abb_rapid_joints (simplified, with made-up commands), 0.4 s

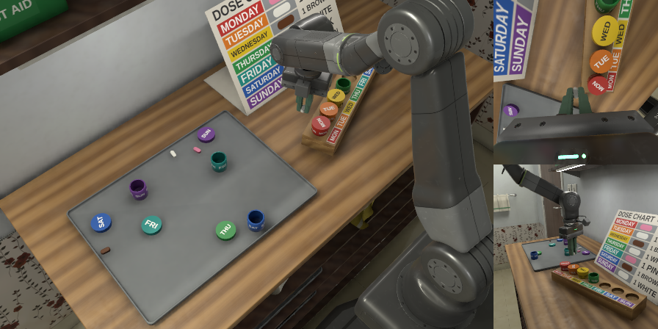R joints 6 39 81 0 60 -123, 568 -116 949, 0 0 -100, -89 -45 0, 9. Torso joints 451. Base. Camera 45 540 1856, 44 -39 -81, -68 -74 -2
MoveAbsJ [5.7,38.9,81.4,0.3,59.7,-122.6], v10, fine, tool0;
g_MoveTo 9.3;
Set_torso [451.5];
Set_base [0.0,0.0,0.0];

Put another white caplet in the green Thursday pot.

MoveAbsJ [16.4,42.8,74.2,0.0,63.0,-129.0], v300, fine, tool0;
g_MoveTo 0.2;
Set_base [0.0,-0.1,0.0];
